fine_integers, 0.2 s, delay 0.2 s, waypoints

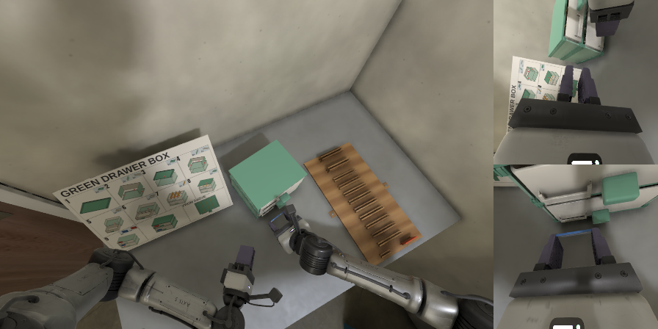R 374 -47 70, 46 55 -70, 80 -60 5, 49. L 251 27 135, 96 5 -26, -24 -28 -93, 13. Base. Head 17 66. Camera 217 18 816, 39 12 -91, 30 -95 0
37351,-4741,6965,-23482,-12024,-10249,4936,25056,2717,13533,-16420,11912,-12123,1263,0,0,0,3016,11489

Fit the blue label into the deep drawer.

38392,-3261,6382,-23572,-12269,-10493,4592,25064,2660,13552,-16459,11885,-12130,1263,-36,-40,0,3017,11485
